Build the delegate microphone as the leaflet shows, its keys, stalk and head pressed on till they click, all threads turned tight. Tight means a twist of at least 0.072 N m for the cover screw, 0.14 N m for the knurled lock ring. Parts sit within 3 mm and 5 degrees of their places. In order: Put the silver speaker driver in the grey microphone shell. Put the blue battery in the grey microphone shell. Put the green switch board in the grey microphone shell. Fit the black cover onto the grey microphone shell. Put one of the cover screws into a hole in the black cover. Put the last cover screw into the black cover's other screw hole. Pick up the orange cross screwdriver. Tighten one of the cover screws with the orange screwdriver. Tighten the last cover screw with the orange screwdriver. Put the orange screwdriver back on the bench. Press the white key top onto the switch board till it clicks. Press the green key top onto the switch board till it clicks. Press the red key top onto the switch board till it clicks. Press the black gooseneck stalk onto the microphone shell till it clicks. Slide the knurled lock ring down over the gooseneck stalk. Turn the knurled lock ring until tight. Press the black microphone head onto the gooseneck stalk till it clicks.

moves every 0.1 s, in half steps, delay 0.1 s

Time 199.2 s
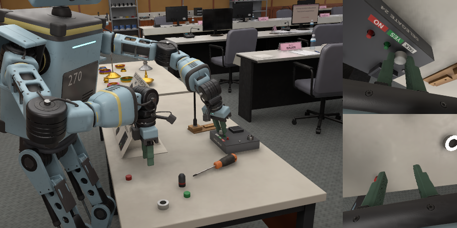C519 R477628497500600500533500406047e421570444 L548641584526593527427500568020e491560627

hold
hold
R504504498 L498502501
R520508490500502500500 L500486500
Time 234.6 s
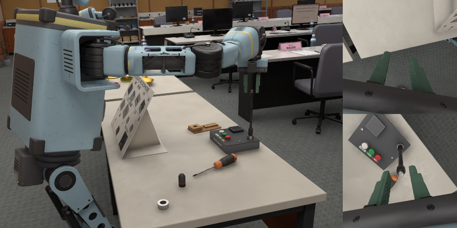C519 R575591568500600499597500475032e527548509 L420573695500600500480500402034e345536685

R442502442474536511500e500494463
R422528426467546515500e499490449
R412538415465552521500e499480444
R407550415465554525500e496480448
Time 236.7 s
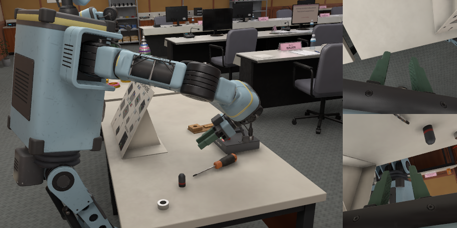C519 R520625519419558493508499400032e520557473 L423574694501600500478500402034e346536685

B508487446
B509485437
B510484432
B510484432
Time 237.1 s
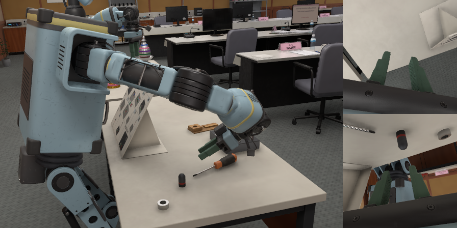C519 R519625497419558507492500400032e512557454 L453573686500600500462500408034e372536689

B510485437
B508487446
B506491459
B503495475
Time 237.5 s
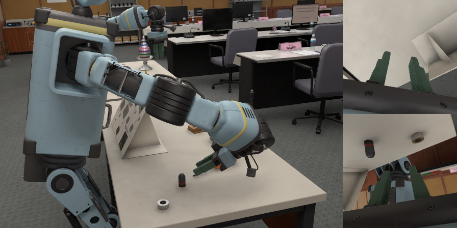C519 R515625474421558521474500403032e499557432 L483574671500600500446500416034e406536689

hold
hold
hold
hold
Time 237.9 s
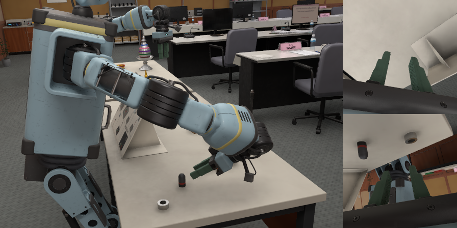C519 R513625471422558523471500404032e495557427 L486573669500600500444500417034e414536688

hold
R483512496500500500527
R460526492
R433544484
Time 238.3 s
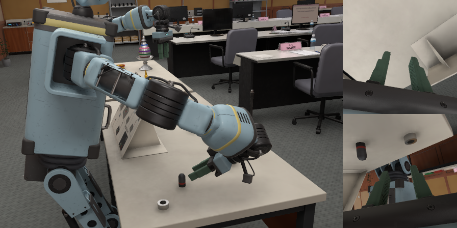C519 R511627470422558523471500404044e495557427 L486574669500600500444500417034e413536688

R419554481
R430548483
R455530490503500501500
R480514497
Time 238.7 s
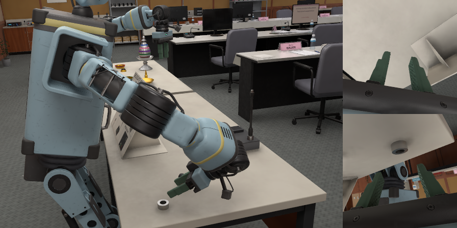C519 R496637467422558523471500404059e488559421 L486573669500600500444500417034e413536688

R494504500500500500500
hold
hold
R496510500
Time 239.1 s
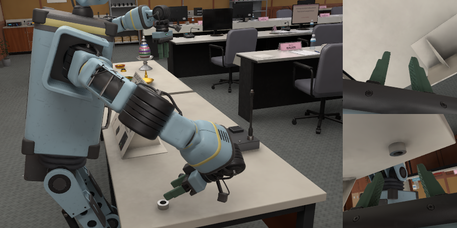C519 R495638467422557524471500404059e486560420 L486573669500600500444500417034e413536688

R489522500
R484534502
R480540504
R481538506
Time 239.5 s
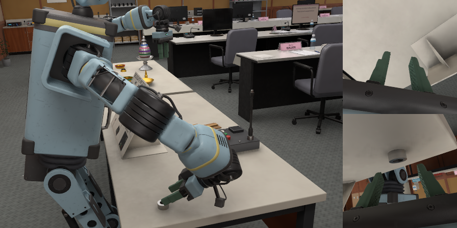C519 R492643467421557524471500404059e487561420 L486573669500600500444500417034e413536688

R484532504
R490522502e507504506
R494512500
R499504503
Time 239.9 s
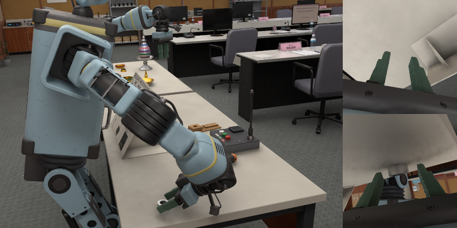C519 R489649468421557524471500404059e488564422 L486574669500600500444500417034e413536688

hold
R500500500
hold
R500500500500500500460
R500500500500500500460
R500500500500500500460
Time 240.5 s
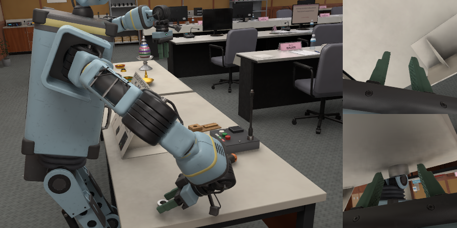C519 R489649468422557524471500404058e488564422 L486573669500600500444500417034e413536688

R500500500500500500460
R500500500498500501490
R500500500498500501490
R500498500500500500490
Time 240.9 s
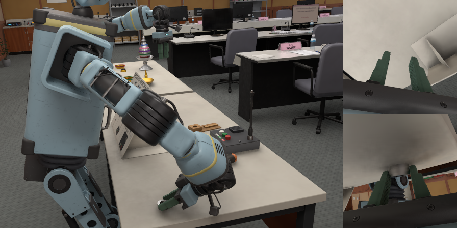C519 R489649468421557523471500404034e488564422 L486573669500600500444500417034e413536688

R503490501
R507476506500504500500
R521458526500512500500
R539446549500522500500
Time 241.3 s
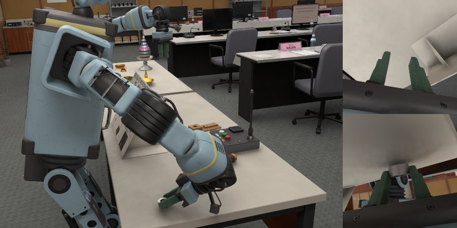C519 R490647468422557524470500405034e487563421 L486573669500600500444500417034e413536688

R562438572500534500500
R575436588500542500500
R581436594502544499500
R581436594502544499500e521484515
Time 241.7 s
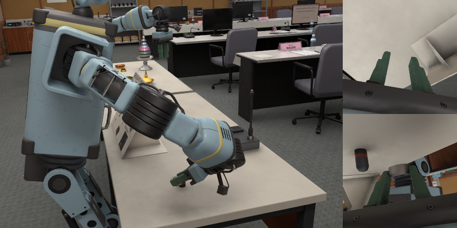C519 R501634483429558541450499414034e489560422 L486573669500600500444500417034e413536688

R582436592502544499500
R582436592500544500500
R582436592500544500500
R585434593502544499500
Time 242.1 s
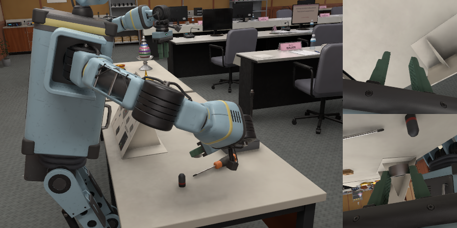C519 R519621502446558561425499434034e493557425 L486574669500600500444500417034e413536688

R584436591502544499500e528480526
R585436588500544500500
R585436588499544498500
R585436588499544498500
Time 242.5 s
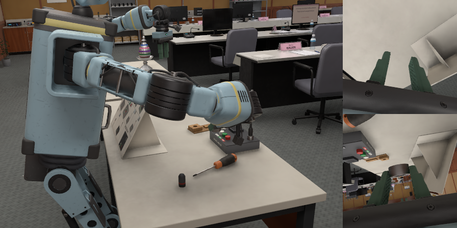C519 R537606522468558575408499461034e499553431 L486573669500600500444500417034e413536688

R587436588499544498500
R587436586501544497500e537462548
R586436584501546497500e538452556
R582438581500544500500e537448565
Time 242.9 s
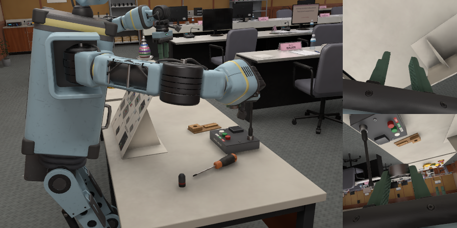C519 R555592541494558581400500493034e507548440 L486574669500600500444500417034e413536688

R572452570499538498500
R557476555499528498500
R534496530499518498500
R515508509
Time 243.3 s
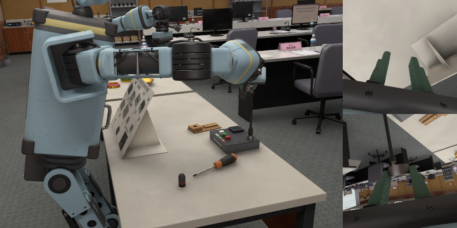C519 R570583557516558580402500520034e513538453 L486574669500600500444500417034e413536688

hold
hold
hold
hold
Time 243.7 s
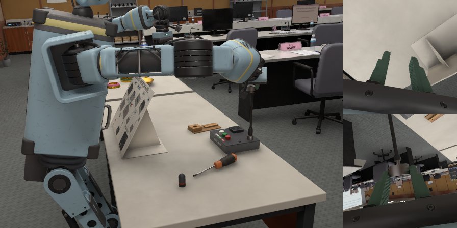C519 R571583558519558579403500523034e514538455 L486573669500600500444500417034e413536688

R505500513
R509500529
R514504546502500499500
R518508555
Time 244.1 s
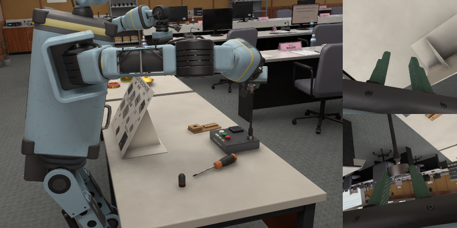C519 R573584562519558579403500523034e515538458 L486573669500600500444500417034e413536688

R516518545
R511526526
R504528509
R501526502
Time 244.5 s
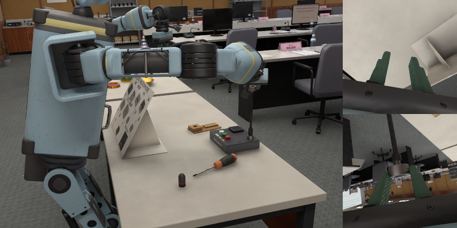C519 R576588570519557580403500523034e518542467 L486574669500600500444500417034e413536688

R502516499
R500510500
hold
hold
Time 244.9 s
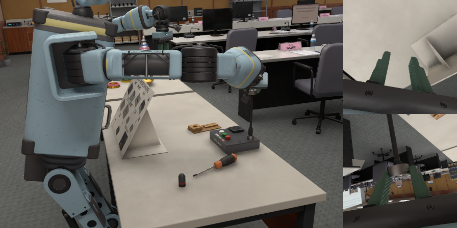C519 R576591570519557580403500523034e518544467 L486573669500600500444500417034e413536688

hold
R500506500
R500516500
R500538500
R497558499e500532506
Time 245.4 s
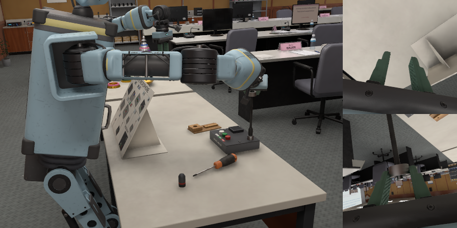C519 R576593570519557580403500523034e518545468 L486573669500600500444500417034e413536688

R497578499e499544509
R500586500e496554512
R498590501e495560515
R497584499
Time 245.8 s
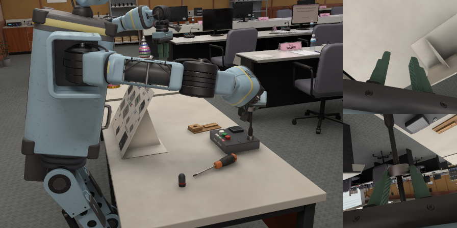C519 R575610570519557580403500523034e518554470 L486574669500600500444500417034e413536688

R497572499
R499556498
R500536500
R500522500
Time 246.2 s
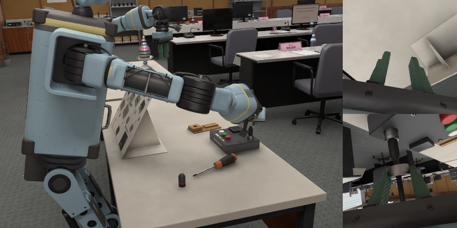C519 R575624570519557580403500523034e516566472 L486573669500600500444500417034e413536688

hold
hold
R498500501
hold
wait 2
